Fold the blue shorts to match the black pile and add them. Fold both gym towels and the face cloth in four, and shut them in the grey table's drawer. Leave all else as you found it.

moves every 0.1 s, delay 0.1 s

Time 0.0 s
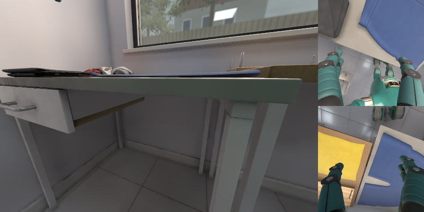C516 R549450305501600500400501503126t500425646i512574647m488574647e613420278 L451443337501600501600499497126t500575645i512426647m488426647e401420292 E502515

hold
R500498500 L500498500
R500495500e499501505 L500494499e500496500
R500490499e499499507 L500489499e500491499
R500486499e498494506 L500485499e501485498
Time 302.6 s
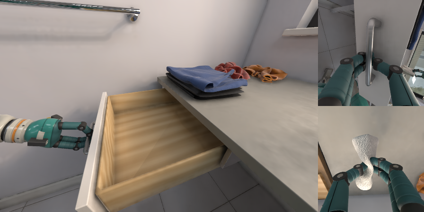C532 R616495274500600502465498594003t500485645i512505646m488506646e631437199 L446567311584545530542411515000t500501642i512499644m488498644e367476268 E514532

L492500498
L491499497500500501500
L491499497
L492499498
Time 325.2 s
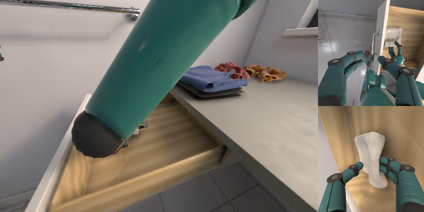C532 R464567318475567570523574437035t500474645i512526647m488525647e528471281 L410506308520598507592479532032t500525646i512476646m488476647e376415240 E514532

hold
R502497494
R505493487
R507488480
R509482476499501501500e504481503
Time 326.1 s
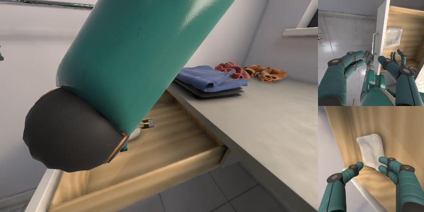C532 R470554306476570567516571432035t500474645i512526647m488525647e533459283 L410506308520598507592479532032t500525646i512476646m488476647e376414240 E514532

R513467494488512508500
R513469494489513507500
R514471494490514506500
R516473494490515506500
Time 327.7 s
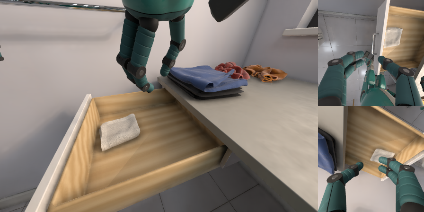C532 R499513298491592538429521433035t500474645i512526647m488525647e574431278 L410506308520598507592479532032t500525646i512476646m488476647e376415240 E514532

R522486499494517505500e522493490
R522487499495517505500e522491487
R524488499496517505500
R525488499496518504500
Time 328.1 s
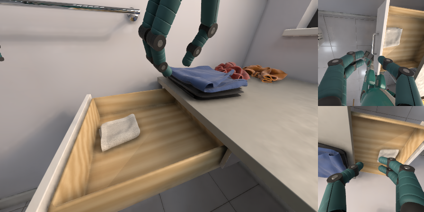C532 R508507297492594533413510452035t500474645i512526647m488525647e584429273 L410506308520598507592479532032t500525646i512476646m488476647e376415240 E514532

R526487499497518504500
R527489498498518504500
R527490498498518503500
R526490498498518503500
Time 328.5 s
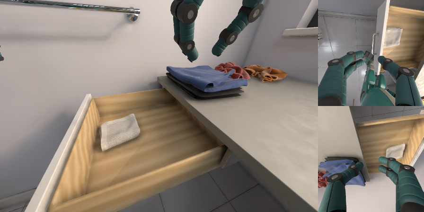C532 R519502297495595530403502477035t500474645i512526647m488525647e594426267 L410506308520598507592479532032t500525646i512476646m488476647e376414240 E514532

R525491498498518503500
R525492499498518503500
R525492499498518503500e517494482
R524492499499518504500
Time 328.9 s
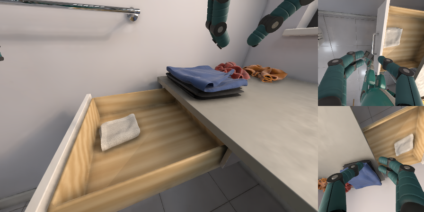C532 R530498296498596529400497504035t500474645i512526647m488525647e602425260 L410506308520598507592479532032t500525646i512476646m488476647e376414240 E514532

R523493499499518503500
R524494498499518503500
R524494499499518503500
R523494499499518503500
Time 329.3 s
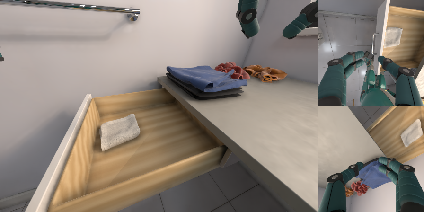C532 R541495295501596527405492530035t500474645i512526647m488525647e609424252 L410506308520598507592479532032t500525646i512476646m488476647e376415240 E514532

R522495499499518502500
R522496499500518502500
R522497500500518502500
R523497500500518502500
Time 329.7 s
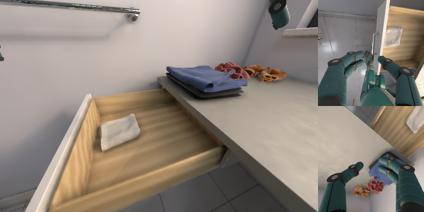C532 R551492295504597526417489555035t500474645i512526647m488525647e614425246 L410506308520598507592479532032t500525646i512476646m488476647e376415240 E514532

R523497499500519502500e508498485
R521498499500518502500
R518499500500516502500
R516500500499514502500
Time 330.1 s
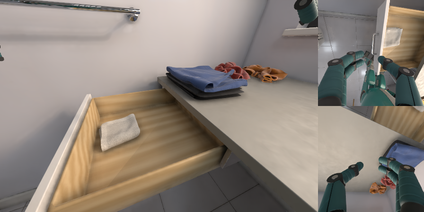C532 R560491295508597524435487575035t500474645i512526647m488525647e618425240 L410506307520598507592479532032t500525646i512476646m488476647e376415240 E514532

R513500500499510501500
R509500500500507500500
R504500500500504500500
hold
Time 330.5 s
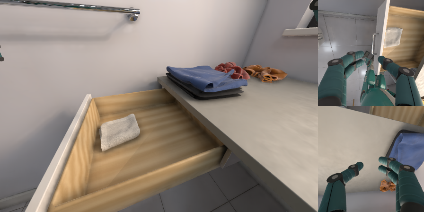C532 R566491295510597522449486585035t500474645i512526647m488525647e620426237 L410506308520598507592479532032t500525646i512476646m488476647e376415240 E514532

hold
R500500500 B500500497
B502500488
B504499474
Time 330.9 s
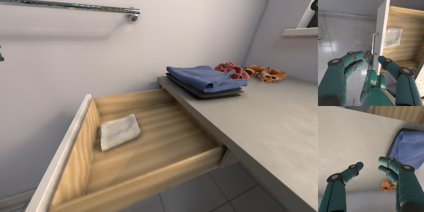C532 R567491294510597522450486585035t500474645i512526647m488525647e620426237 L410506308520598507592479532032t500525646i512476646m488476647e376415240 E514532

L500500501 B506499460
B508499448
B509498438
B510498431
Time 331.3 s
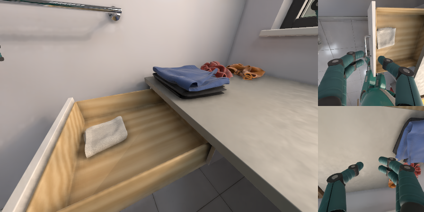C532 R569492296510597522450486586035t500474645i512526647m488525647e622426238 L412506310520598507592479532032t500525646i512476646m488476647e378415243 E514532

B511498427
B511498425
B511498426
B510498429
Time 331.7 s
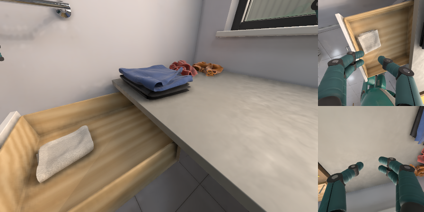C532 R570493293511597522452486587035t500474645i512526647m488525647e622428234 L414508310520598507593479530032t500525646i512476646m488476647e379417244 E514532

B509498436
B508498445
B507499455
B505499468
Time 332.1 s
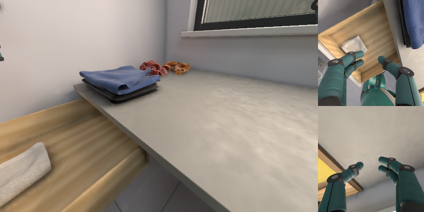C531 R572493296510597522451486586035t500474645i512526647m488525647e625427238 L416507312520598507593479531032t500525646i512476646m488476647e381416245 E514532

B503500482
B501500494
B500500498
B500500498
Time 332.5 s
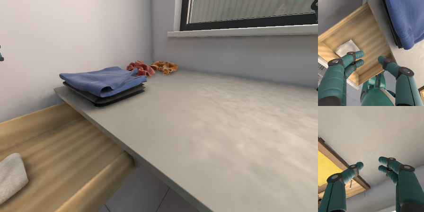C532 R568492297510597522448486584035t500474645i512526647m488525647e622426240 L411506307520598507592479534032t500525646i512476646m488476647e378415239 E514532

B500500496
B501500494
B501500493
B502500491
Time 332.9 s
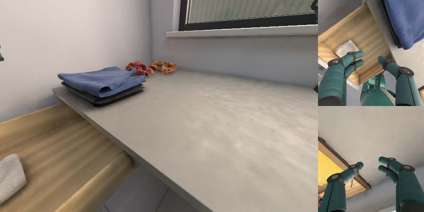C531 R568492294510597522450486585035t500474645i512526647m488525647e621427236 L412507307520598507592479532032t500525646i512476646m488476647e378416240 E514532

B502499490
B502499489
B501500488
B502500486
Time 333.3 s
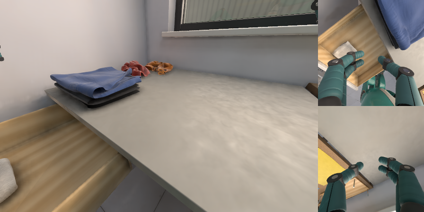C531 R568492294510597522450486585035t500474645i512526647m488525647e622427236 L412507308520598507592479532032t500525646i512476646m488476647e378416240 E514532

B502500485
B502500485
B502500484
B503499483
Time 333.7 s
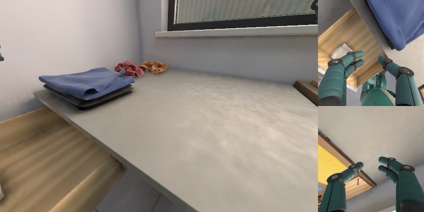C532 R569491296510597522449486585035t500474645i512526647m488525647e622426239 L412506308520598507592479533032t500525646i512476646m488476647e379415240 E514532

B503499483
B503500483
B502500483
B502500482
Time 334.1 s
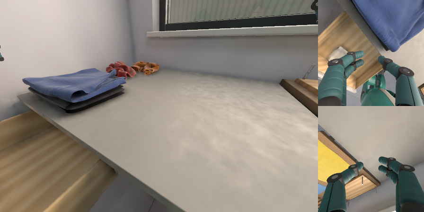C532 R568491294510597522450486585035t500474645i512526647m488525647e621426236 L412506307520598507592479532032t500525646i512476646m488476647e378414240 E514532

B503499482
B503499482
B503500483
B502500483
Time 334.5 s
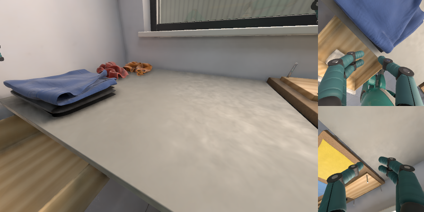C531 R567491292510597522450486586035t500474645i512526647m488525647e621425234 L411506306520598507592479532032t500525646i512476646m488476647e377414239 E514532

B502500484
B502499485
B502499486
B502500486
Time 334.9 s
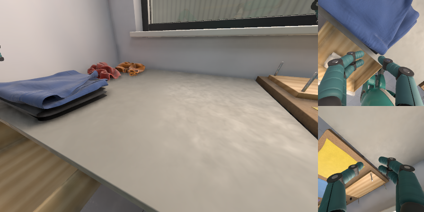C532 R566492295510597522449486585035t500474645i512526647m488525647e620427238 L410507308520598507592479533032t500525646i512476646m488476647e376415240 E514532

B502500487
B502500488
B502500490
B501500491
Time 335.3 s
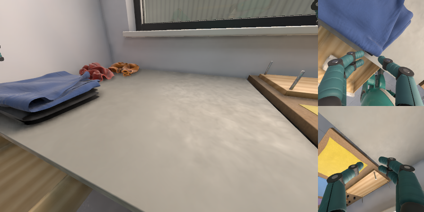C531 R568490295511597522451486586035t500474645i512526647m488525647e621425236 L412505310520598507593479531032t500525646i512476646m488476647e378414243 E514532

B501500493
B501500494
B501500496
B500500497
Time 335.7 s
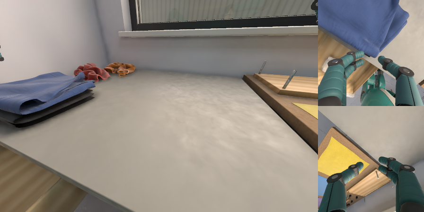C531 R568490295511597522451486586035t500474645i512526647m488525647e621425237 L412505310520598507593479531032t500525646i512476646m488476647e377414243 E514532

hold
hold
hold
hold
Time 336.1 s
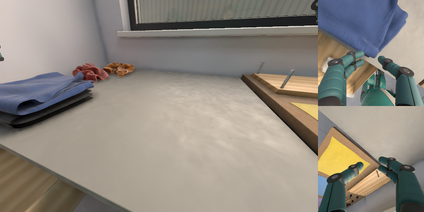C532 R563490294510597522450486585035t500474645i512526647m488525647e617425236 L407505306520598507592479533032t500525646i512476646m488476647e373414239 E514532

hold
hold
hold
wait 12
L501499506502499501500t500501500i500499501m500499500
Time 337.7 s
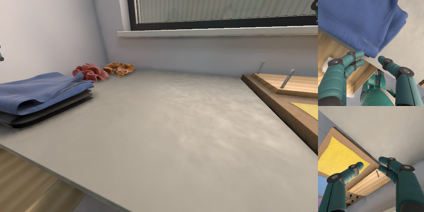C532 R563490294510597522450486585035t500474645i512526647m488525647e617425236 L407505307520598507592479533032t500525646i512476646m488476647e373414239 E514532

L502497513503498502500t500510500i500490501m500490500
L503495521505497503500t500517500i500484500m500484500
L504494528507496505500i500485500
L505493535509495506500
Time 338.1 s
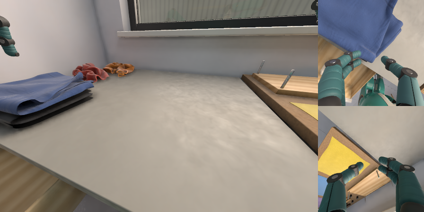C532 R563490294510597522450486585035t500474645i512526647m488525647e617425236 L408503313516598514592480534053t500536646i512466647m488466647e373414242 E514532

L506493540509495506500
L506494543509495506500
L505496543508495505500
L504498540507496504500
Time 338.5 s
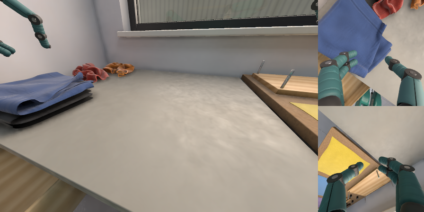C532 R563490294510597522450486585035t500474645i512526647m488525647e617425236 L410501331506596526591484539065t500542646i512460647m488460647e372419252 E514532

L503499536507496504500
L502499536506496504500e483579534
L501499540506495504500
L504499544506496504500
